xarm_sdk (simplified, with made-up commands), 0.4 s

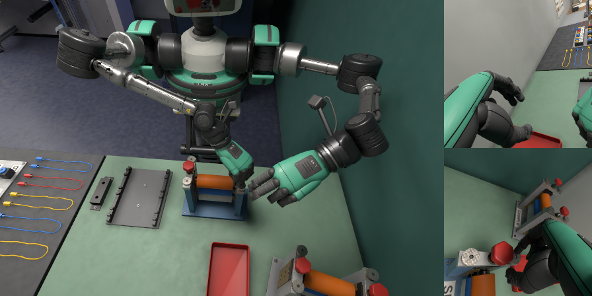R 400 134 259, 0 -1 -100, 52 86 -1, 14, tips 15 27 124, 16 68 125, 7 44 74, -10 40 65, -21 39 59. L 524 181 404, -5 -41 -91, -59 75 -30, 38, tips 15 -20 125, 24 -73 125, 6 -74 125, -10 -40 66, -22 -39 60. Base. Camera 775 98 849, -62 -3 -78, -6 100 1
right.set_servo_cartesian([399.8, 134.3, 258.5, -179.7, 0.4, 148.9])
right.set_gripper_position(121)
right.move_thumb(15.3, 26.9, 123.7)
right.move_index(15.6, 67.5, 124.9)
right.move_middle(6.6, 43.6, 73.5)
right.move_ring(-9.8, 40.4, 65.3)
right.move_little(-21.3, 39.0, 59.2)
left.set_servo_cartesian([523.9, 180.7, 404.5, -161.7, -16.2, -147.2])
left.set_gripper_position(338)
left.move_thumb(15.4, -20.0, 124.5)
left.move_index(23.6, -72.8, 125.3)
left.move_middle(6.3, -73.5, 124.8)
left.move_ring(-9.8, -40.3, 65.7)
left.move_little(-21.5, -39.4, 59.6)
base.move(0.0, 0.0, 0.0)

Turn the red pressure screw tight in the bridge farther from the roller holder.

right.set_servo_cartesian([398.4, 154.7, 259.3, -179.7, 0.5, 148.9])
right.set_gripper_position(135)
right.move_thumb(15.4, 25.1, 124.8)
right.move_index(15.5, 68.3, 125.8)
right.move_middle(6.6, 43.7, 74.2)
right.move_ring(-9.8, 40.2, 66.2)
right.move_little(-21.0, 38.8, 59.9)
left.set_servo_cartesian([523.9, 180.4, 404.5, -161.8, -16.2, -147.2])
left.set_gripper_position(340)
left.move_thumb(15.5, -20.0, 124.5)
left.move_index(23.6, -73.4, 125.4)
left.move_ring(-9.8, -40.4, 65.8)
left.move_little(-21.4, -39.2, 59.6)
base.move(0.0, -0.2, 0.0)
